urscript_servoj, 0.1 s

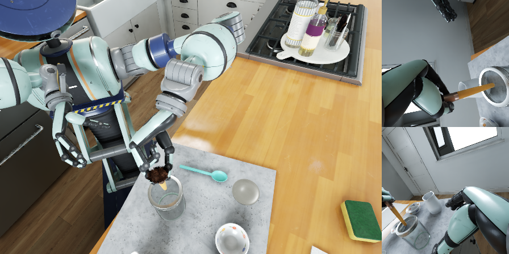R joints 131 13 -95 139 -119 90 7, 392 76 1104, 47 68 -57, 82 -57 -1, 96, tips 15 -12 123, 21 104 125, 4 106 126, -13 107 122. L joints -44 114 65 113 112 -38 -62, 561 223 1146, 78 -1 -62, 0 100 -2, 6, tips 16 -31 124, 16 -58 125, 7 -45 63, -10 -42 56. Torso joints 316. Camera 770 257 1550, -61 13 -78, 28 96 -6
servoj([2.2806, 0.2234, -1.6654, 2.4187, -2.0706, 1.5705, 0.1151]) # right
rq_move(0) # right
set_thumb([0.015, -0.012, 0.123]) # right
set_index([0.021, 0.104, 0.125]) # right
set_middle([0.004, 0.106, 0.126]) # right
set_ring([-0.013, 0.107, 0.122]) # right
servoj([-0.7629, 1.9934, 1.1398, 1.9774, 1.9466, -0.6612, -1.0749]) # left
rq_move(240) # left
set_thumb([0.016, -0.031, 0.124]) # left
set_index([0.016, -0.058, 0.125]) # left
set_middle([0.007, -0.045, 0.063]) # left
set_ring([-0.010, -0.042, 0.056]) # left
set_torso([0.316])

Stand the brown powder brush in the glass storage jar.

servoj([2.2809, 0.2249, -1.6650, 2.4182, -2.0698, 1.5697, 0.1134]) # right
set_thumb([0.015, -0.013, 0.123]) # right
set_index([0.021, 0.105, 0.125]) # right
set_middle([0.004, 0.106, 0.125]) # right
servoj([-0.8181, 1.9604, 1.1081, 2.0370, 1.8458, -0.5848, -1.0286]) # left
rq_move(255) # left
set_thumb([0.017, -0.047, 0.119]) # left
set_index([0.019, -0.043, 0.119]) # left
set_middle([0.007, -0.044, 0.064]) # left
